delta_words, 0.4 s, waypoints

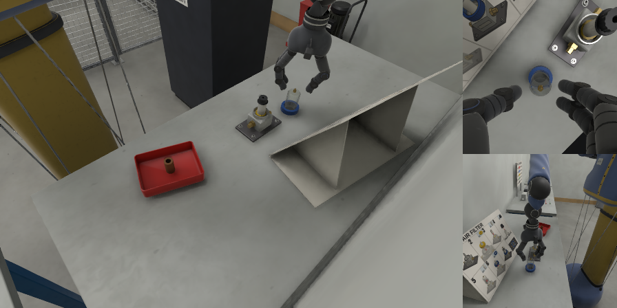R 219 483 664, 0 100 0, -95 -1 30, 56, tips 0 -40 176, 15 38 178, -15 38 178. Camera 590, 3 78 62, 100 -4 0

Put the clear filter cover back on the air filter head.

R right 2 down 43 near 1 tipaway 0 close 1t500500500i500500500m500501499
